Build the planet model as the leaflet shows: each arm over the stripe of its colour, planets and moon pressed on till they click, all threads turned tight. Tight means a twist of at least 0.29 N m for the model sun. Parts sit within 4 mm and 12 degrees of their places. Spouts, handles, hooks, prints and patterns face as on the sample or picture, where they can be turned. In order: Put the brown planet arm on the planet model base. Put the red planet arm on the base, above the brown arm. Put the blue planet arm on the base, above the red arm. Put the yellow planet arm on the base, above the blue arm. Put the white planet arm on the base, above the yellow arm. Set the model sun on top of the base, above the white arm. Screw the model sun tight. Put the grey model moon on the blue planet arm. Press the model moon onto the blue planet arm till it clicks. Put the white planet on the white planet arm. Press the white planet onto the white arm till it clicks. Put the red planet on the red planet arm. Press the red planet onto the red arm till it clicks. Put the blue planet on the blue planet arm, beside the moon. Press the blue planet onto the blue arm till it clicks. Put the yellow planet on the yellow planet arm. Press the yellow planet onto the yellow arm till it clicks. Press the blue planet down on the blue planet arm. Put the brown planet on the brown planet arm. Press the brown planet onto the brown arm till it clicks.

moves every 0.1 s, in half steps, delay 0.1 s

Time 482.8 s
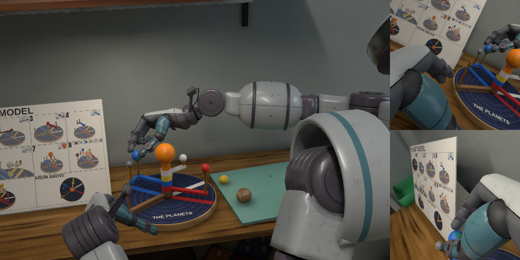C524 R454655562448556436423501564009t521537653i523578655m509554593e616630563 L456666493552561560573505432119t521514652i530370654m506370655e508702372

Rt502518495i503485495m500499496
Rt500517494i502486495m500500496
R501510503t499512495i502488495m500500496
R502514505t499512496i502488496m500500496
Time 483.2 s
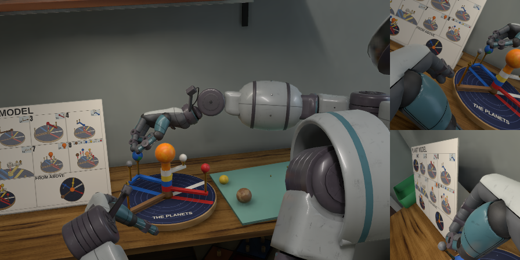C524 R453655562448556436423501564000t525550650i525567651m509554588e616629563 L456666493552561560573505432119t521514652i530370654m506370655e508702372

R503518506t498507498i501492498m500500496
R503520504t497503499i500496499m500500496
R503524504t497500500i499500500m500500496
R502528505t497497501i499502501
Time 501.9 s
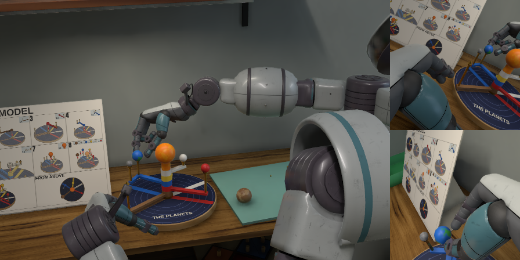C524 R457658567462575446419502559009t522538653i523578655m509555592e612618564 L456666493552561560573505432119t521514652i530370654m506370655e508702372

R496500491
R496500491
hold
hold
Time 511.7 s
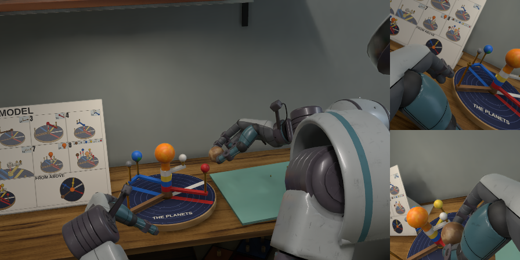C524 R511650542419556482479501598023t521529653i522588655m509556578e662642567 L456666493552561560573505432119t521514652i530370654m506370655e508702372

R399476472502506501500e376488493
R397486471502508501500e378494485
R397494471500508500500e380496477
R397502471500506500500e386490474
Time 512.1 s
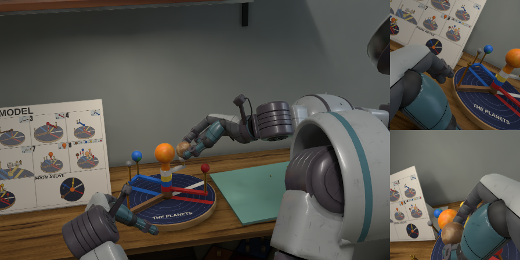C524 R487643536419556486484501599023t521529653i522588655m509556578e635640566 L456666493552561560573505432119t521514652i530370654m506370655e508702372

R397508471500506500500e393460478
R399516472502508501500e398462474
R404526472502508501500e404488463
R421544477e425516461
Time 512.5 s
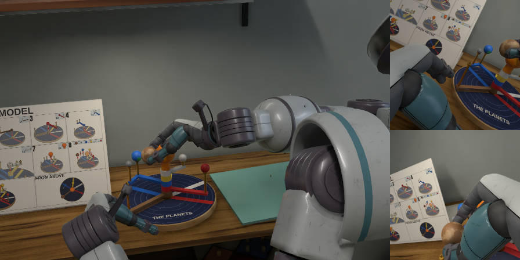C524 R465644530418557490489501599023t521529653i522588655m509556578e611634560 L456666493552561560573505432119t521514652i530370654m506370655e508702372

R442552484500504500500e448524467
R471536495e474518481
R491514500e492508493
R502502501
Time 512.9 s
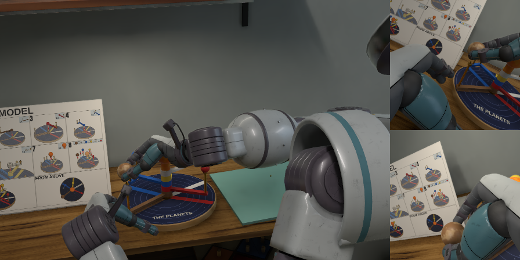C524 R452653526418557492491501600023t521529653i522588655m509556578e599637554 L456666493552561560573505432119t521514652i530370654m506370655e508702372

hold
hold
R501510498
R501516498
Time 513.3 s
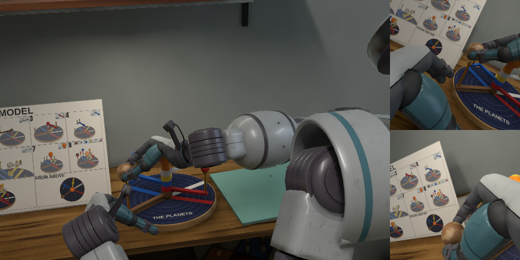C524 R452653526418557493492501600023t521529653i522588655m509556578e599637554 L456666493552561560573505432119t521514652i530370654m506370655e508702372

R503516499
R502510501
R500506500
hold
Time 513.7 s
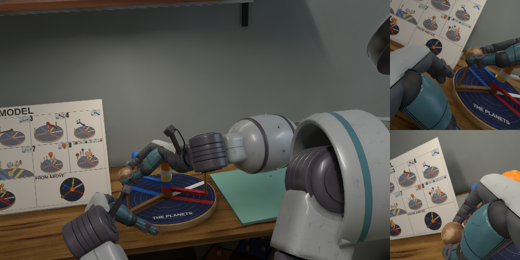C524 R452656526418557493492501600023t521529653i522588655m509556578e600639553 L456666493552561560573505432119t521514652i530370654m506370655e508702372

hold
hold
hold
R500504500
R500506500
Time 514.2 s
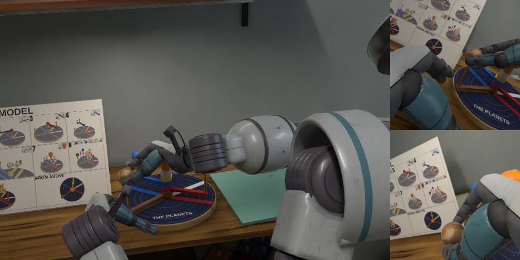C524 R452656526418557493492501600023t521529653i522588655m509556578e600640553 L456666493552561560573505432119t521514652i530370654m506370655e508702372

R500506500
hold
hold
Rt500506499i501493499
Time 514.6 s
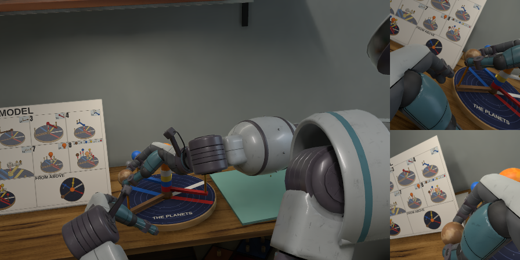C524 R452657526418557493492501600023t521529653i522588655m509556578e600640553 L456666493552561560573505432119t521514652i530370654m506370655e508702372

R500502500t500502500i500498500
Rt500499500i500501500
hold
Rt500499500i500501500
R500498500t500499500i500501500e499492502
R500478500t500497500i499503500e495480504
R500458500t500494500i499506500m500499504e495476504
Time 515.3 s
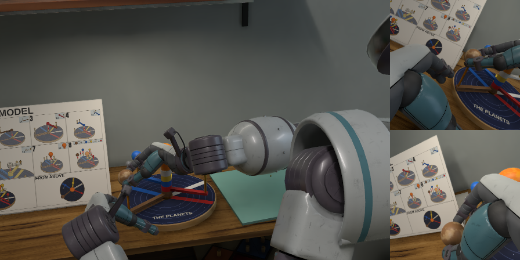C524 R452657526418557493492501600026t521527653i522590655m509556578e600640553 L456666493552561560573505432119t521514652i530370654m506370655e508702372

R500466500t500494500m500498508e495484502
Rm500498509e497494501
R500500500m500500508
Rm500501506
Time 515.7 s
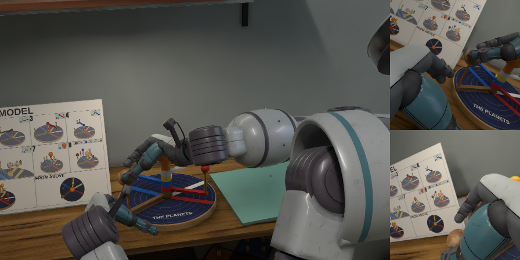C524 R452652526418557493492501600033t521521653i521596655m509554587e599637554 L456666493552561560573505432119t521514652i530370654m506370655e508702372

Rt500503500i500497500m500501504
Rt500507500i501493500
Rt500510500i501490500
Rt500511500i501489500
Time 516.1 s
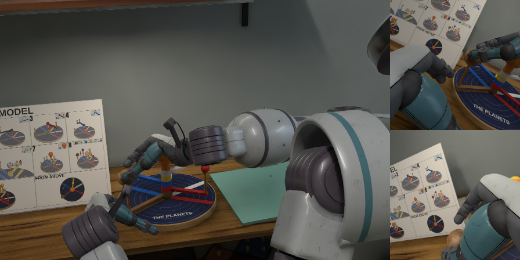C524 R452651526418557493492501600027t521525653i522591655m509555592e599637554 L456666493552561560573505432119t521514652i530370654m506370655e508702372

Rt500509500i501493500
Rt500503500i501495500
Ri500496499
Rt501508498i502489498m500500498
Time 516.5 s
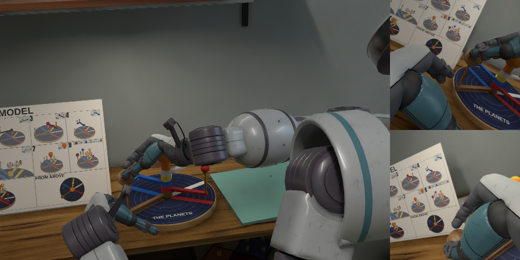C524 R452652526418557493492501600014t521534653i523581655m509555592e599637554 L456666493552561560573505432119t521514652i530370654m506370655e508702372

Rt500500499i500499500m500500501
R499504502t500500501i500503500
R499510502i499506501
R497514501
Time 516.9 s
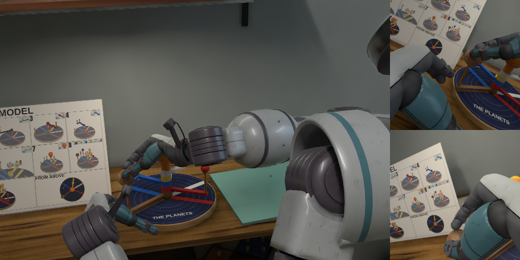C524 R452652526418557493492501600010t522536653i524578654m509555593e599637554 L456666493552561560573505432119t521514652i530370654m506370655e508702372

R497518501t499500499
R497522501t499501499
R499522502i500497500e501506498
Rt498505499i500495499e500502500
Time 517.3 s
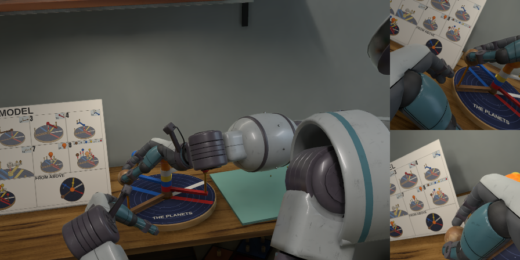C524 R452655526418557493492501600018t523531654i523585656m509555593e599639553 L456666493552561560573505432119t521514652i530370654m506370655e508702372

Rt498507498i500493498m500500499
R497510501t498510498i501489497m500500497
Rt498515497i501485497m500499496
Rt499523494i503478494m500500496
R498514499t500532491i504469490m500500496
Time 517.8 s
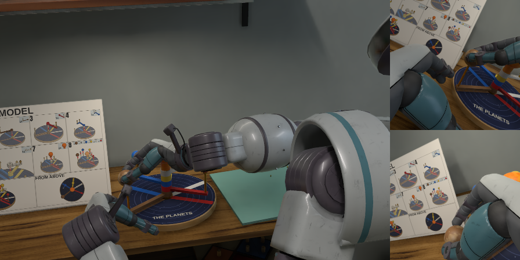C524 R452655526418556493492501600018t524531654i523584655m509555590e599639553 L456666493552561560573505432119t521514652i530370654m506370655e508702372

R497520501t500529491i504471490m500500496
Rt499527492i504473491m500500496
Rt500524493i504475493m500500496
Rt499523493i503477493m500500496
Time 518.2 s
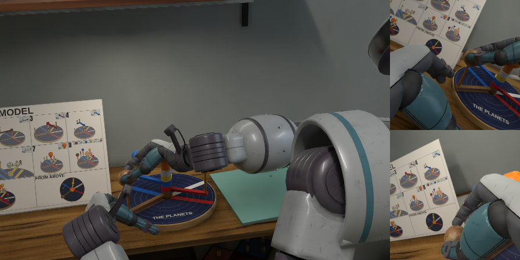C524 R452655526417556493491501600017t524532654i523584655m509555585e599640553 L456666493552561560573505432119t521514652i530370654m506370655e508702372

Rt499523494m500500496
Ri503478494m500500497
R498524499i503477493m500501497
R498528499t498524493
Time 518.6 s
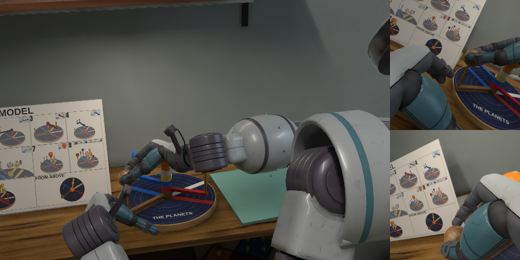C524 R452655526417556493492500600017t525532654i523584655m509555580e600640553 L456666493552561560573505432119t521514652i530370654m506370655e508702372

hold
R496526500
Rt498526493i503474493
Rt498527492i503474492
R496524500t498521495i502480495
R496510500t499507499i500493499e496496498
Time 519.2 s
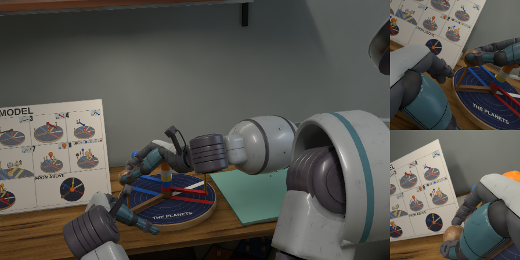C524 R452656526417556493492500600018t526532654i524584655m509556578e600640553 L456666493552561560573505432119t521514652i530370654m506370655e508702372

R497494501t500499500i499500500e495484502
R503466499i500501500e497476505
R515440494t500499500e501468510
R541426479t499498500i500503500m500499503e512466516
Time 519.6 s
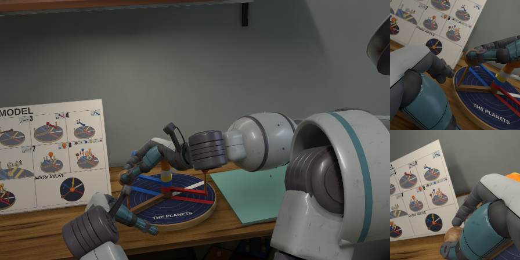C524 R452653526418557493492501600019t526531654i523584655m509556578e599637554 L456666493552561560573505432119t521514652i530370654m506370655e508702372

R568432464t497495500i498505500m500499507e526444528
R585450453t497492499i498508499m500500507e534432533
R593470446500500500500t497494499m500500508e535458524
R596488446m500500507e536490518
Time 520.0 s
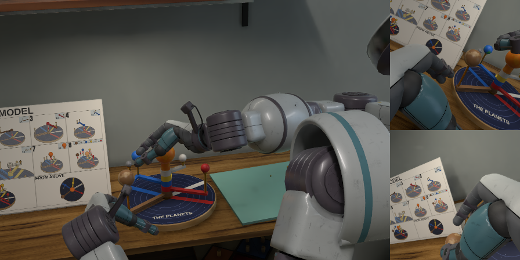C524 R462640521418556493492501600024t524528654i522589655m509554583e604627559 L456666493552560560573505432119t521514652i530370654m506370655e508702372

R597502444m500500506e533504514
R597516444t499500500e531512510
R596528446e531538506
R590542449e528556499
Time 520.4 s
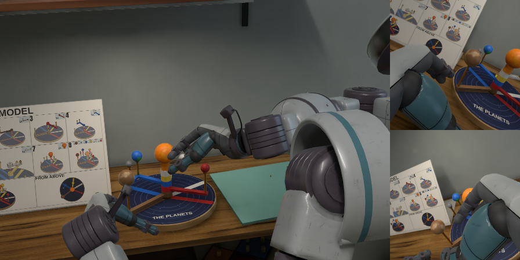C524 R483638509417556493492501600031t522523653i522593654m509555592e612626562 L456666493552560560573505432119t521514652i530370654m506370655e508702372

R577552456e524570493
R547536473e516554491
R517516489e506524494
hold
